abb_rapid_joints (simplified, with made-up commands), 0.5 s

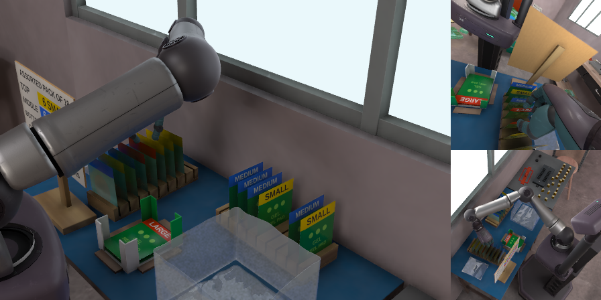R joints -2 70 72 68 -31 99 -103, 419 304 163, -2 -14 -99, -99 16 0, 14, tips 15 26 124, 15 67 125, 6 44 74, -10 40 66, -22 39 59. Torso joints 683. Base. Camera 51 -711 707, 43 77 -48, 87 -49 1
MoveAbsJ [-2.2,70.3,72.3,67.9,-31.4,98.8,-102.7], v10, fine, tool0;
g_MoveTo 14.2;
Set_thumb [14.5,26.3,124.2];
Set_index [15.2,67.1,125.1];
Set_middle [6.2,43.8,74.4];
Set_ring [-10.0,40.0,66.4];
Set_little [-21.8,39.5,59.3];
Set_torso [683.3];
Set_base [0.0,0.0,0.0];

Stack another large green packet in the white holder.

MoveAbsJ [-8.0,73.1,75.0,61.6,-38.1,108.9,-123.8], v60, fine, tool0;
g_MoveTo 14.5;
Set_thumb [14.6,26.0,124.2];
Set_index [15.1,67.5,125.1];
Set_middle [6.2,43.8,74.3];
Set_ring [-10.1,40.0,66.5];
Set_little [-21.6,39.5,59.3];
